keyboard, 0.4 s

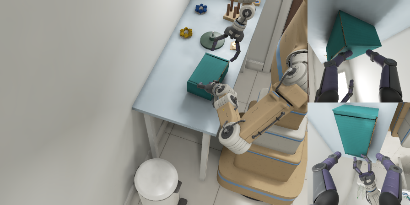R 235 1210 1100, -41 87 -26, 84 25 -48, 89, tips 0 -53 146, 0 52 147. L 149 1294 987, -26 63 73, -96 -21 -16, 33, tips 0 26 146, 0 -24 146. Base. Camera 1394, -7 82 57, 100 8 0

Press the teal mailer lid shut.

R> d15 r7 w18 L> f1 w1 z6 index 0 -2 -1
